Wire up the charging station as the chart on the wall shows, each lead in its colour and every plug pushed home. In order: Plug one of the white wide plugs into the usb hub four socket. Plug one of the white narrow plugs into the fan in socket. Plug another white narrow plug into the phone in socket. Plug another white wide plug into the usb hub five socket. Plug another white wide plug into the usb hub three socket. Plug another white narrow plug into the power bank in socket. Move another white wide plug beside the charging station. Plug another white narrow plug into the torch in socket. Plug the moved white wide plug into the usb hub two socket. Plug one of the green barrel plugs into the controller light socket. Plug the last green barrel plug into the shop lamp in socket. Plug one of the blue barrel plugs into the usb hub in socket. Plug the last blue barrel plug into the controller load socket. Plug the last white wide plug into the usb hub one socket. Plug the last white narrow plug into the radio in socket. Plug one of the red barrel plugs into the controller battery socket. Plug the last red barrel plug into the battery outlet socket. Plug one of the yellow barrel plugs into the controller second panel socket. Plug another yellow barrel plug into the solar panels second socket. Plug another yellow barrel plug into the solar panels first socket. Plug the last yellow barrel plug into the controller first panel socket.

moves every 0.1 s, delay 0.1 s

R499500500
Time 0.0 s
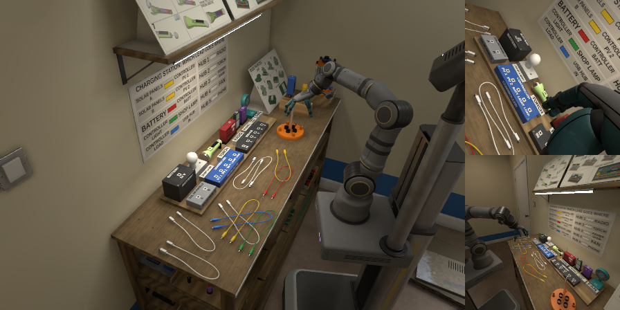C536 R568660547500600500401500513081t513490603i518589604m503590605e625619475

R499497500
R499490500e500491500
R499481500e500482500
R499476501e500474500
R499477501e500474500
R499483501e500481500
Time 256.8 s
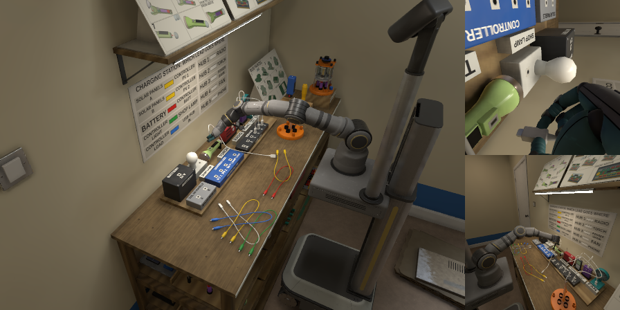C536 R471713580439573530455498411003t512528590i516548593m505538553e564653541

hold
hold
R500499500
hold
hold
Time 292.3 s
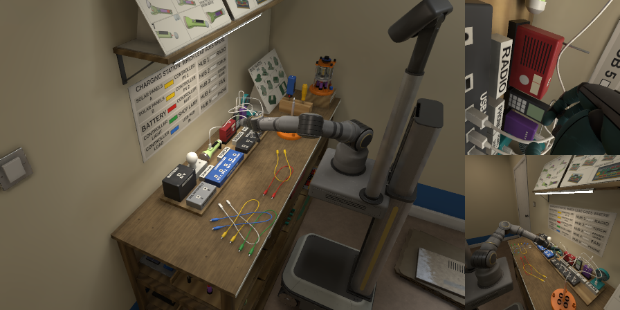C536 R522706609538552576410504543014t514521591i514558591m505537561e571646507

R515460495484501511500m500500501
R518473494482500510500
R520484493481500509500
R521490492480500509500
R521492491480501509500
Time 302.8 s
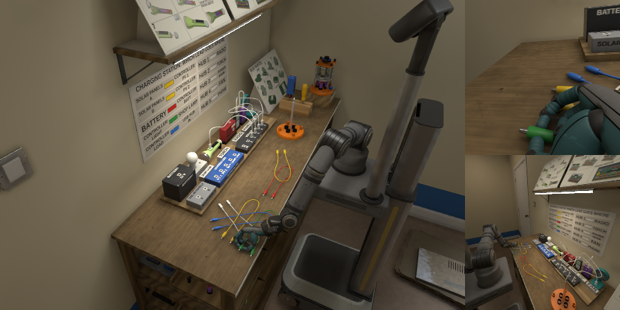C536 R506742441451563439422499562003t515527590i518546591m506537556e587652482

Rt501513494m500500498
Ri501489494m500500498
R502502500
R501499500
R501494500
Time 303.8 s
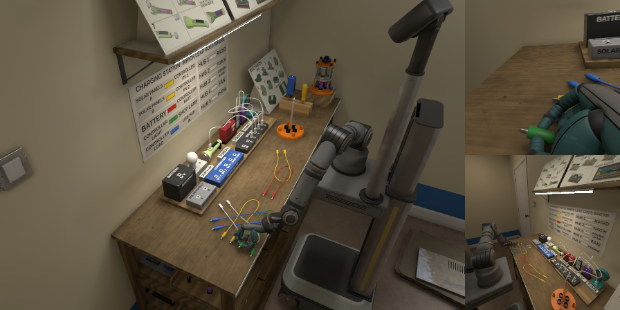C536 R506736441452563439422500562002t514527590i516546592m506538553e588647484

R500477501i501494497
Rt501507497
R500495501
hold
hold
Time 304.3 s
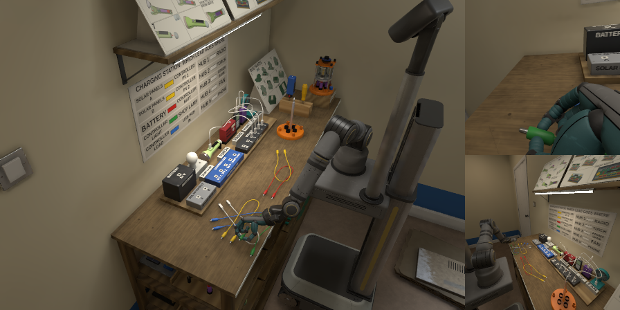C536 R506727441451563439422500562003t514527591i515546592m506538552e590641486

R492496493499498500500t501508496i501493496m500499501
R483492484498496501500t501512494i502490493
R475488475497493502500i502489493
R472485472497492502500t502513493
R472479472497492502500t502516492i502487492e493513497
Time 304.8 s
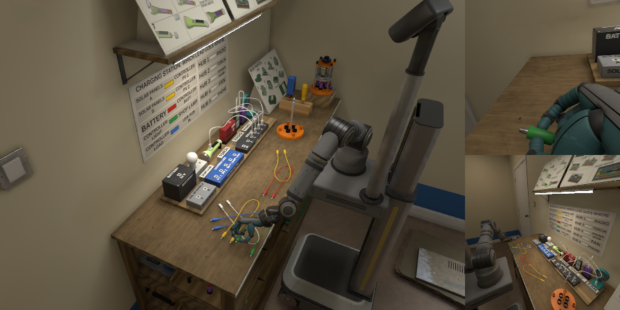C536 R501725436453561436419500559002t514527591i517546592m506537553e589643486

R473474475498493502500t503518490i502485489
R474467479498494501500t503520488i503483487
R476463482498495501500t503522486i504481485
R478459486498496501500t504524484i505479483
R480458488498497501500t504523485i505480484m500501499
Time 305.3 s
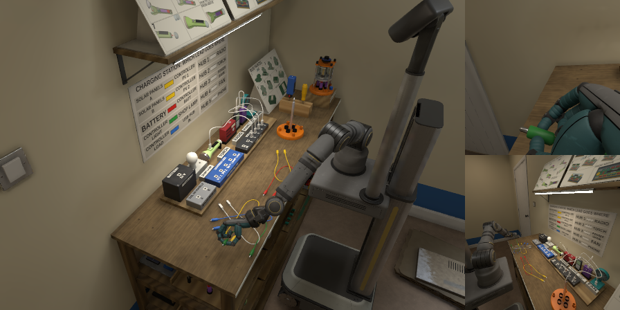C536 R490715426459559430414500551002t514528591i516546592m506537553e586646485

R481457489498497501500t504519488i504482487
R481457489t503516491i503485490
R481457491499497501500t503513493i503487492
R482456492499497501500
R484455495499497501500t502516491i503485490
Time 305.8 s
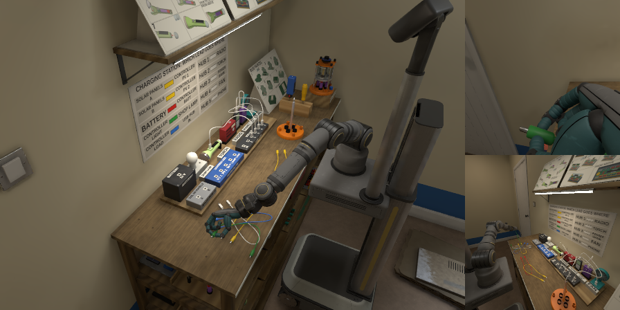C536 R482697420461557427412500548002t514528591i516546592m506538552e581646490

R486454497499497501500t503518489i504483488
R489454501499497501500t503520487i504482486
R491453505499497501500t504522485i505480484
R494453509499497501500t503522486
R497453511499497500500t503518489i504483488
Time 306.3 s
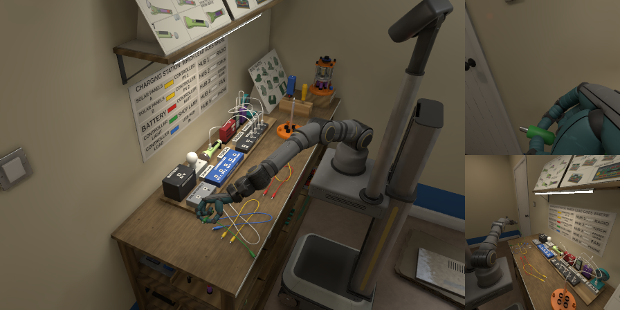C536 R476678419463555425410500544002t514528591i516546592m506538552e576647496

R500454513499497500500t502514493i503487492m500500499
R501453514498497500500t502512494i503488493
R501454516498497501500m499500500
R502454516499497501500
R503455517499497501500
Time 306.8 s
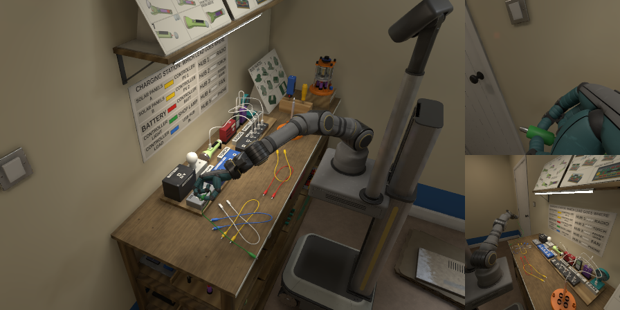C536 R476659424466554423409500541002t514528591i515546592m506538551e576641502

R504455518499497500500
R504456520499497500500
R505456521499497500500
R507458523499497500500
R509459525498497500500
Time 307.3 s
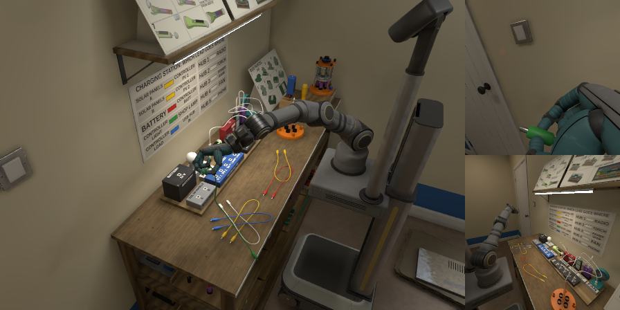C536 R477640431469553421407500537002t514528591i515546592m505538552e577636508

R510460527498497501500
R511461528499497501500e511481519
R512462528499496501500
R512463527499496500500
R510469524
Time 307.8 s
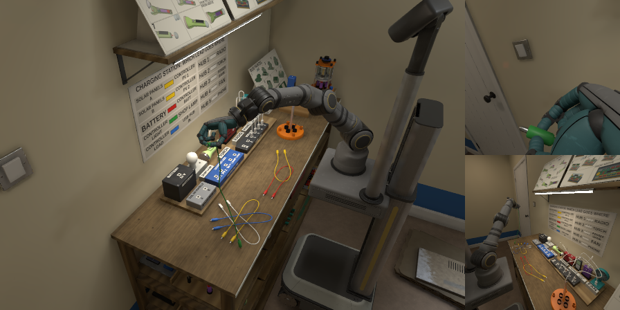C536 R482624441472551419405500533002t515528591i515546592m505538552e580629516

R508475519499498500500
R505485512
hold
hold
hold
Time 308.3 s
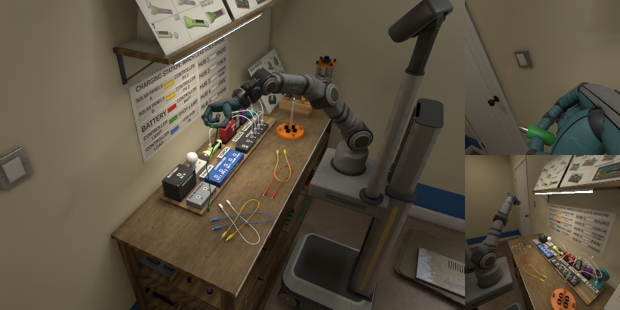C536 R485614448474550417405500530002t515528591i515546592m505538552e582626520

hold
hold
hold
hold
hold
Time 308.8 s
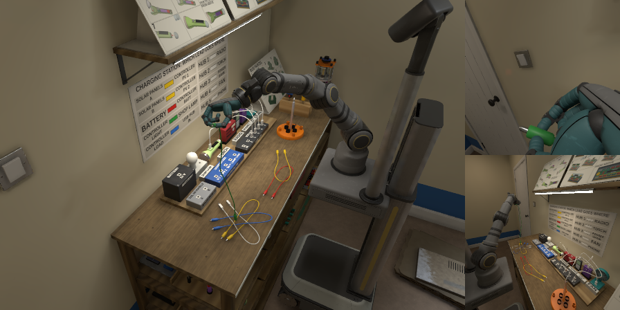C536 R485614448474550417405500530002t515528591i515546592m505538552e582626520

hold
hold
hold
hold
hold
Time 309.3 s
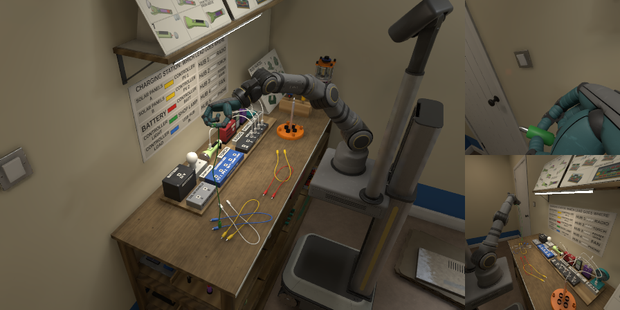C536 R485614448474550417405500530002t515528591i515546592m505538552e582626520

hold
hold
hold
hold
hold
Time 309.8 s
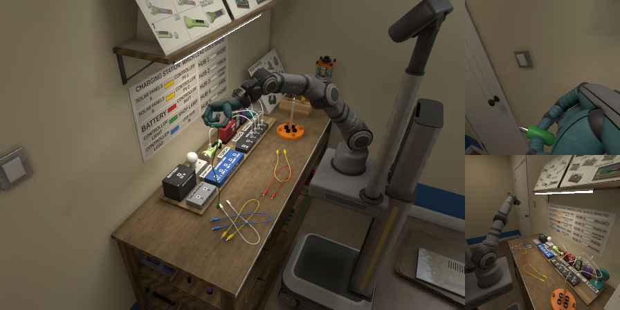C536 R485614448474550417405500530002t515528591i515546592m505538552e582626520

hold
hold
hold
hold
hold
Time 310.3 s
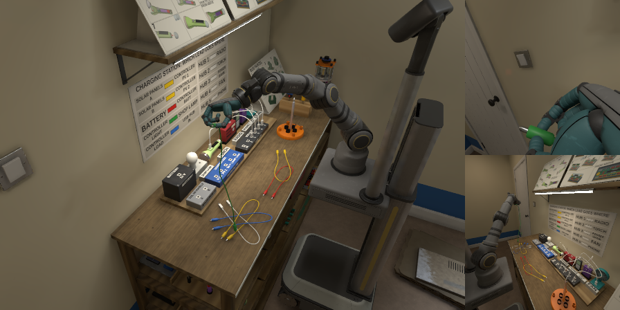C536 R485614448474550417405500530002t515528591i515546592m505538552e582626520

hold
hold
hold
hold
hold
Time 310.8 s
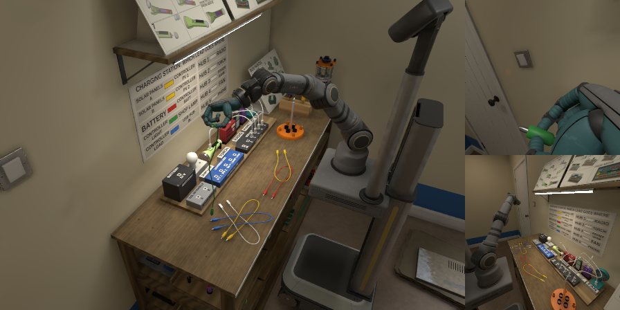C536 R485614448474550417405500530002t515528591i515546592m505538552e582626520

hold
hold
hold
hold
hold
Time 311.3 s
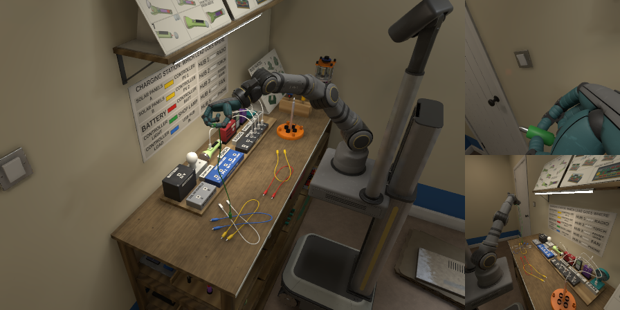C536 R485614448474550417405500530002t515528591i515546592m505538552e582626520

hold
hold
hold
hold
hold
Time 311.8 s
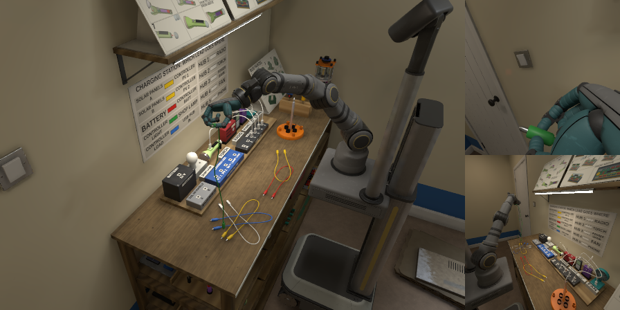C536 R485614448474550417405500530002t515528591i515546592m505538552e582626520

hold
hold
hold
hold
R506500512
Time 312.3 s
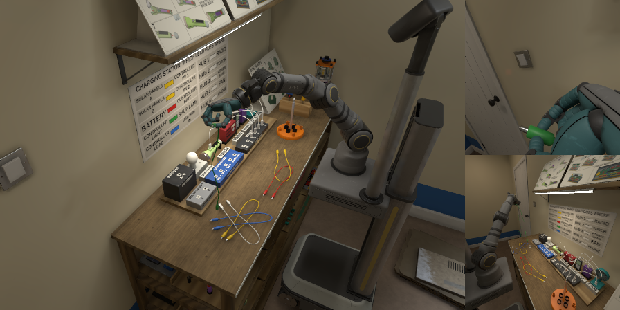C536 R485614448474550417405500530002t515528591i515546592m505538552e582626520

R513502524500499500500e515484533
R521504541e526477551
R528506551500498501500t501514493i503487492e533479559
R532508556t501516491i503485490e537483561
R535509557501497501500t502519489i504483488e536492561
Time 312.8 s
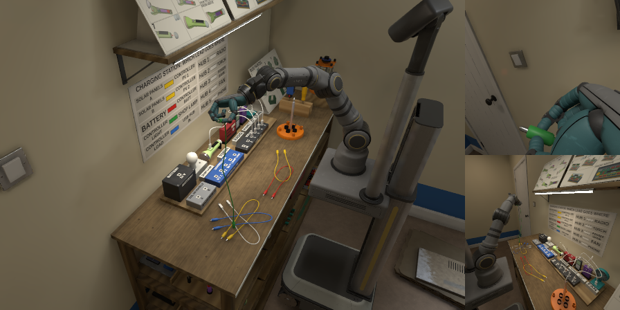C536 R490616458474549417404500529002t514528591i516546592m505538552e589619534

R535508558t503521487i505482486e532502562
R535507559501497501500t504523485i505480484
R534506560t504524483i505478482
R534506560500497501500
R534508559
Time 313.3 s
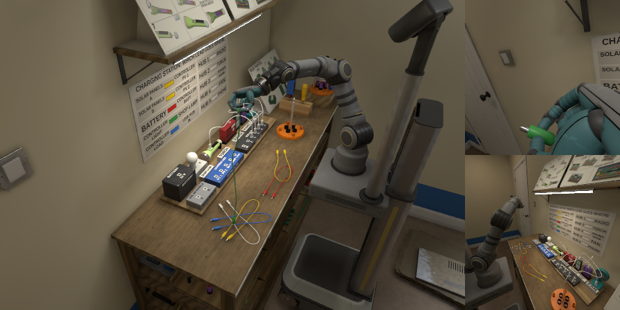C536 R505620482476550417404498527001t514528591i516546592m505538552e604619559

R532513558500497501500e532528549
R527524553500497501500e530531544
R521536547501496501500e526534539
R512549535e518533531
R504558525501497500500e511529524
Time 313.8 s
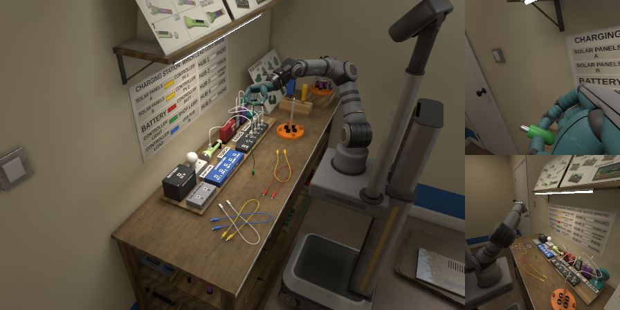C536 R517628504477549416403496524001t514529591i516546592m505538552e618630578

R498563518505497499500e504521516
R495562517509498498500e501514510
R494552518515498497500e499504503
R495541518519499497500e498496497
R495530518522500496500
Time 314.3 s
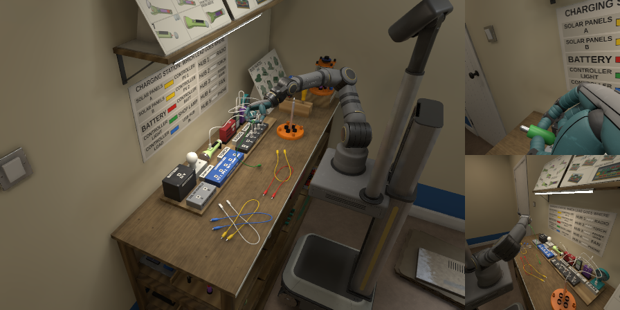C536 R518653513481557420402495520001t514529591i516546592m505538552e621638585

R495524517523500496500
R495520517523501496500
R495519517523500496500
R496520517523501496500
R496520517524501496500
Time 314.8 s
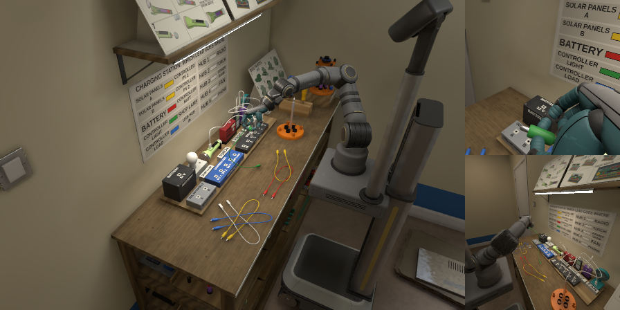C536 R516664521485580442402495518001t514529591i516546592m505538552e619633581

R495520516524501497500e495478478
R495520516523500497500e494479477
R495520516523500497500e493480477
R495519517523501497500e492482477
R495519517523501497500e490483475
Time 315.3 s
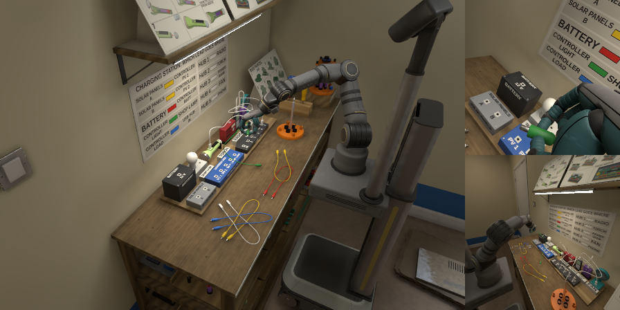C536 R514674529490595472402494516001t514529591i516546592m505538552e617625573

R495518517523501497500e489484474
R494517517523501497500e487485473
R493516517523501497500t504522485i505480484m501500501e486487473
R492515518523501497500t504520487i504482486e485487470
R491514519523501497500t504522485i505480484e483490472
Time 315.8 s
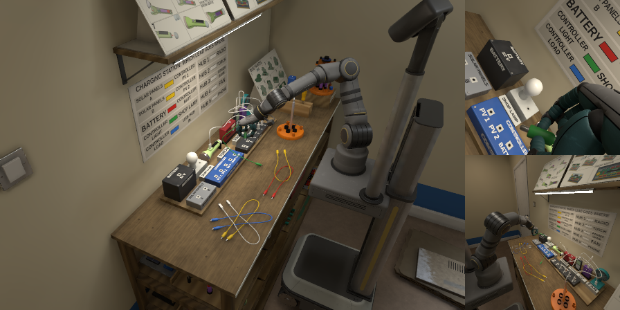C536 R512682537494600505401494516001t514529591i516546592m505538552e612619562

R491513519523501497500t505524483i506478482
R491512519523501497500
R491512519523501497500
R491513519523501497500
R490514519523501498500
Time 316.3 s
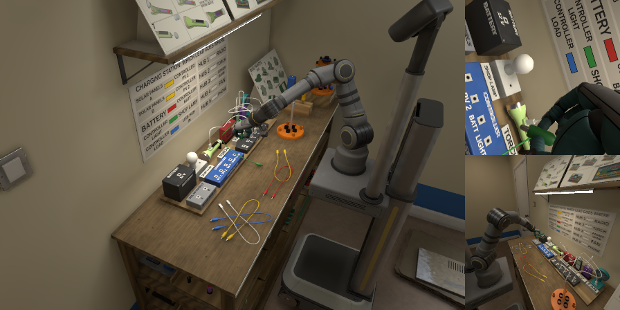C536 R508687546499593537401494515001t514529591i516546592m506538553e603617554

R490514518523501498500
R491514518523501498500
R491514518523501498500
R490516519524501498500
R489520519523501498500
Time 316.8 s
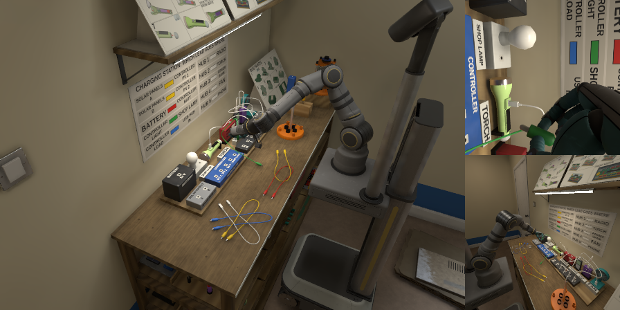C536 R504693555504576565401493514001t514529591i516546592m506538553e593622552

R487532518520501498500
R486544517516501498500
R486549514510500499500e467538503
R488547510
R492537506
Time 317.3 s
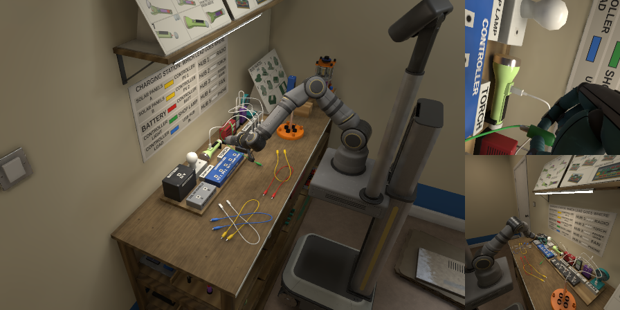C536 R499706562507555583401492514001t514529591i516546592m506538553e578634552

R494527504
R497515502t504522484i505480484
R499507502500500500500t504519488i504483488m500500499
R500502501t503515491i503487491m500500498
Rt502512493i502489493m500500499
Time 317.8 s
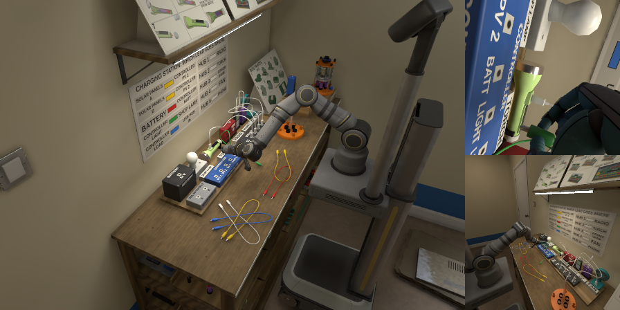C536 R496717564507554584401492513001t514529591i516546592m506538553e573642552

Rt502512493
hold
hold
hold
R501499500
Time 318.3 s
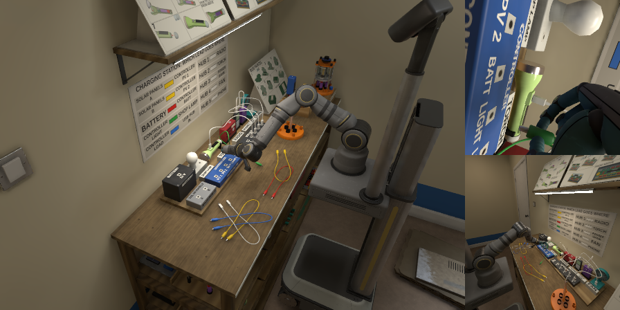C536 R496717564507554584401492513002t514528591i517546592m506538552e573642552

hold
hold
hold
R501502499502500501500
R501505498504500503500
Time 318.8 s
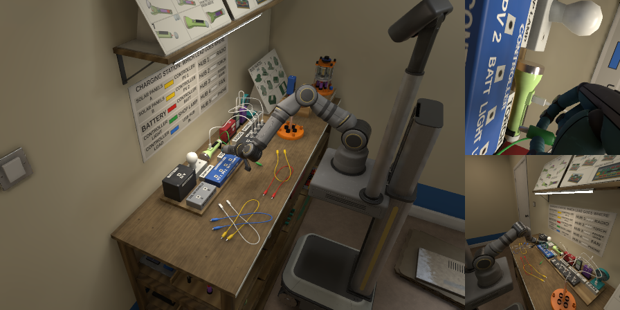C536 R496717564507554584401492513002t514528591i517546592m506538552e573642552

R502509497507500505500
R502511496508501506500
R502512497508501505500
R501512497507501504500
R501511500
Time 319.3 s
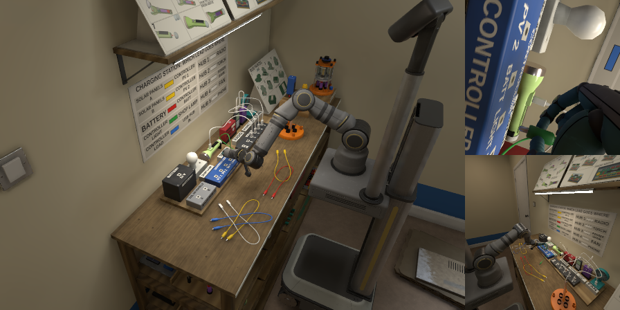C536 R497720563504547588402485513002t514528591i517546592m506538552e570646549

R500508501
R500505502501500501500
Rt504513493m500499501
hold
hold
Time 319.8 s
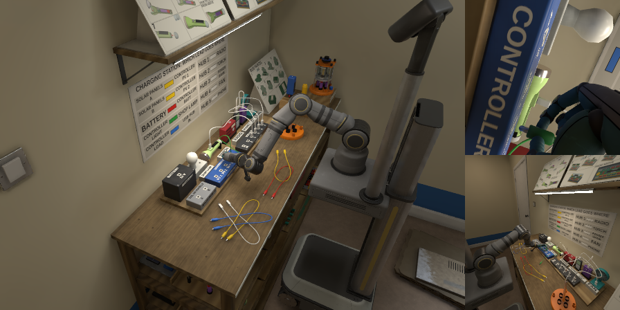C536 R497724563504543590402482513002t514528591i517546592m506538552e568649548

hold
hold
hold
hold
hold
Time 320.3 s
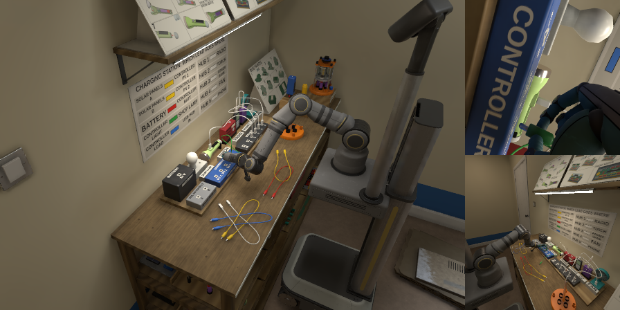C536 R497724563504543590402482512001t516528591i517546592m506537552e568649548

R500501501502501496500
R499502502504501492500
R499503503504501492500
R499502504
R499502504
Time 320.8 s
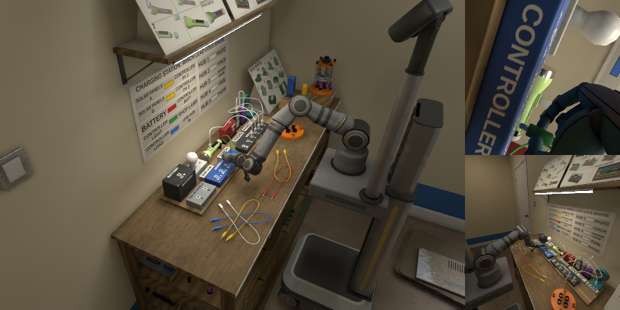C536 R497724563507540591402488513001t516528591i517546592m506537552e567650547

R499501504
R499502502
R500502501
R501503500
R501503500t502515492i502487491
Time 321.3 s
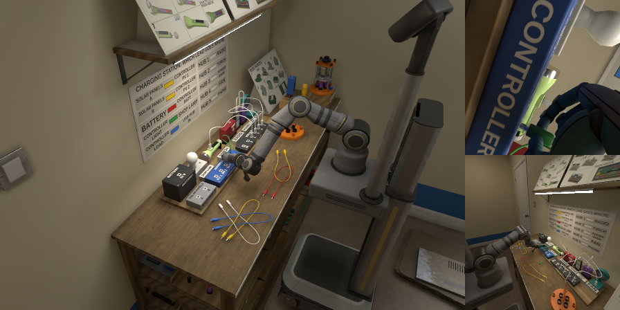C536 R496725564508539592401489513002t515528591i517546592m506537552e567651547

Rt502518490i502485489
Rt503520488i503483487
Rt504522486i504482486
Rt504524485i505480484
Rt504524484i505479483
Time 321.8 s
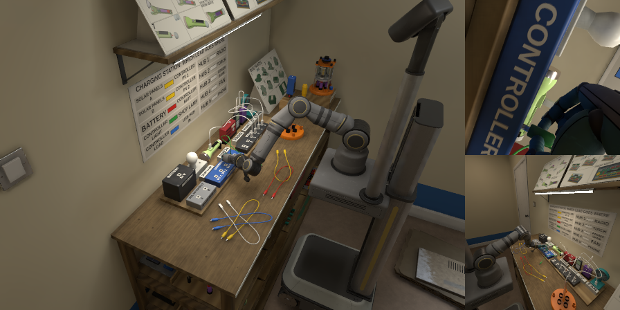C536 R496725564508539592401489513001t515528590i516546591m506537552e566651547

R500501500
R500502500
R501503500
R501504500
R501505500
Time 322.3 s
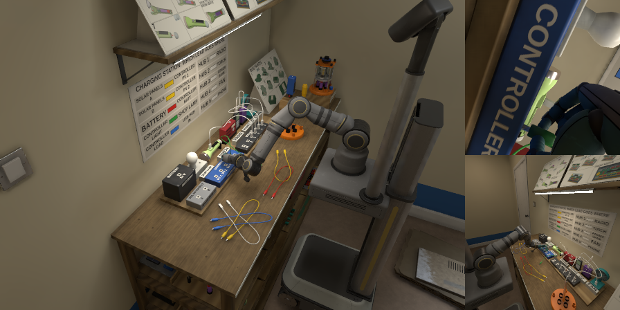C536 R496726564508539592401489513000t514529590i516546591m506537552e566652547

R501506500
R501507500
hold
R501506501
hold
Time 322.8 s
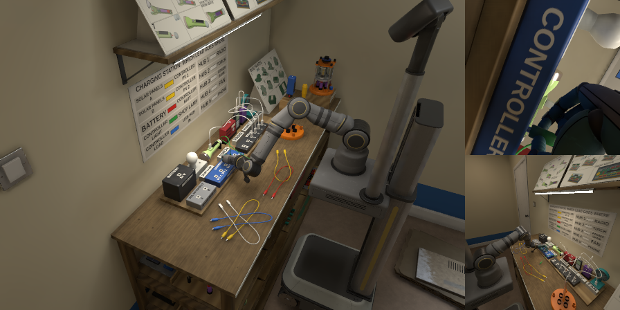C536 R496727564508539592402488513000t513529590i516546592m506537552e566652547

hold
hold
R502506501
R502507502
R502509502
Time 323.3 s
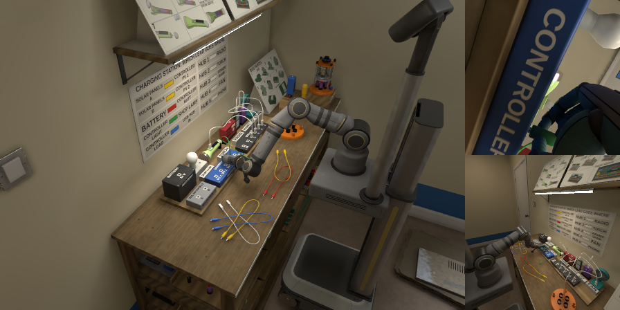C536 R496727564507539592402488513000t513529590i516546592m506537552e566653547

R502509502
R502507501
hold
hold
R502504501
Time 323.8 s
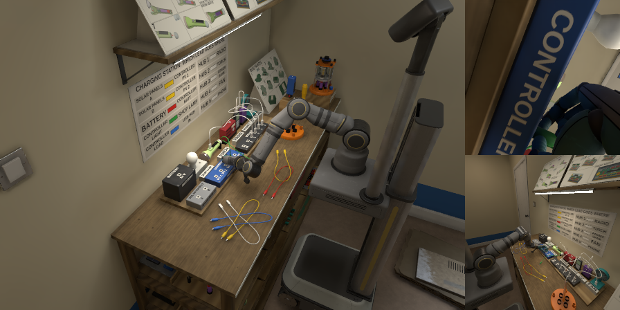C536 R496728564507539592402488513000t513529590i516546592m506537552e566653547

R501502501
R501500501
R501499501
R501498501
Re501500503
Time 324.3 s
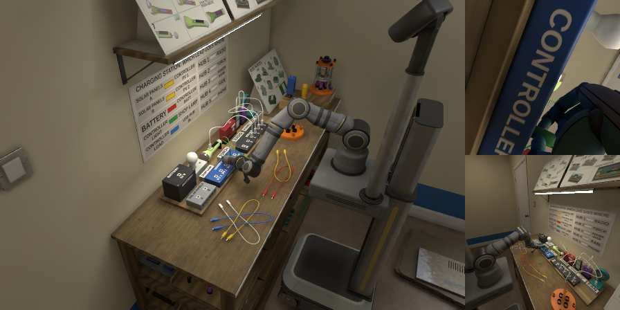C536 R496728564508539592401489513000t513529590i516546592m506537552e566653547

R501498500
hold
Rt506522486i505481485
Rt505523484i505479483
hold
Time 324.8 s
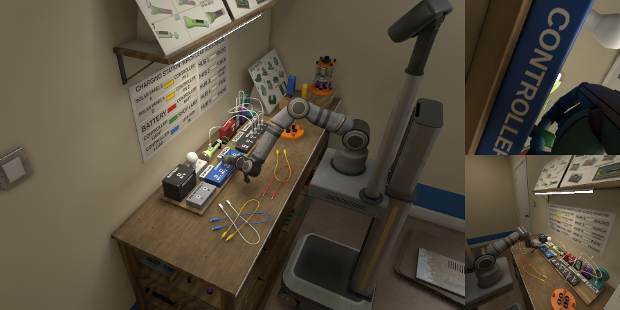C536 R496727564508539592401489513000t515529591i516546592m506537552e566653547

Rt505522486i505481485
Rt505524484i506479483
Rt505524483
R501500500t503516491i503486491
R501502500t500503499i500497499
R501503500t500499500i500501500
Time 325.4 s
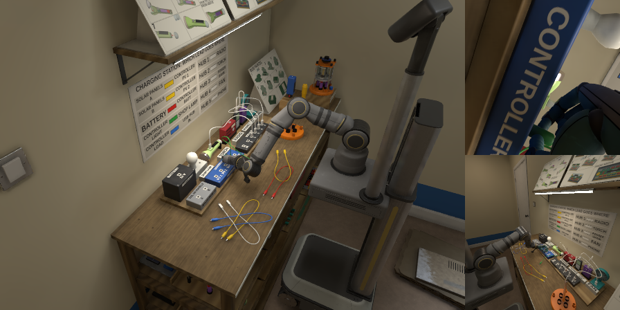C536 R496727564508539592401489513000t515529591i516546592m506537552e566653547

Rt500498500
R500501500t501498499i500501499
R500498495t501497499i500501499
R500492489t500493500i499508499m500499503
R499482482499500499500t499493500i499511499m500499506
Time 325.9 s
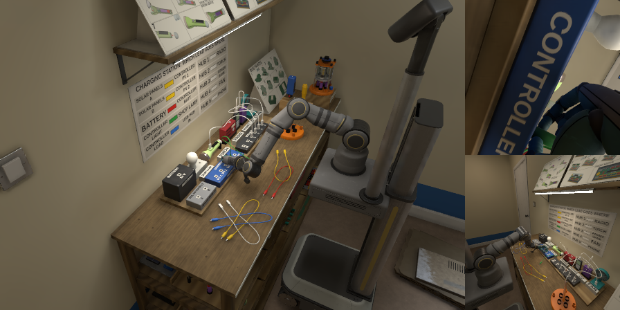C536 R496728563508539592401489513005t515526590i515549592m506537552e566653547

R498470480497500498500t499497501i499508500m500498506
R498455484494500497500i500503500m499500505
R500443491492499496500t500501500m499501504e521461507
R501436497490499496500i500499500m500501503e527457511
R504436499488500496500e531459511
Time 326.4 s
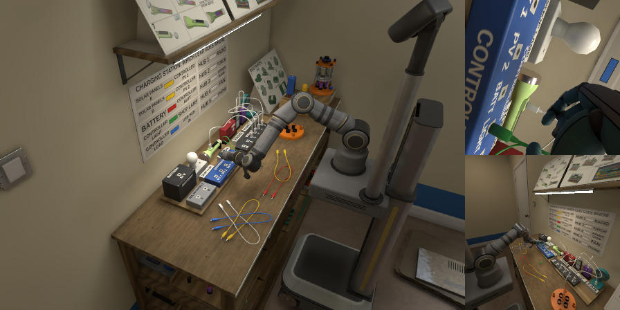C536 R496715556509544590401493513014t514521591i514558591m505536560e569644546

R507442497484501497500m500500502e533462510
R511452495481501498500m500500501
R515466494479501500500
R517479494478502501500
R518488493478502502500
